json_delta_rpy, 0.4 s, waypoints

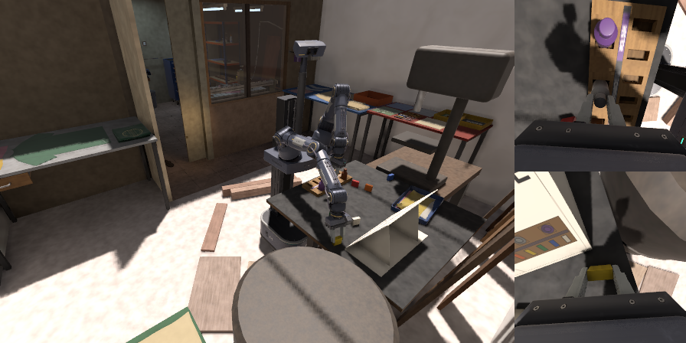R 714 -408 838, 24 -6 -97, -25 -97 0, 43. L 362 -30 897, 1 0 -100, -100 0 -1, 23. Base. Camera 1235 -1257 1759, -70 50 -51, 58 82 0

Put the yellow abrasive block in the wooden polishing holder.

{"right": {"position": {"x": -0.1, "y": 0.0, "z": 5.6}, "grip": 0.34}, "left": {"position": {"x": 0.0, "y": 0.0, "z": 5.1}, "rotation": {"roll": 0.1, "pitch": 0.1, "yaw": 0.0}, "grip": 0.33}, "base": {"forward": 0.0, "left": 0.1, "turn_left": 0.0}}
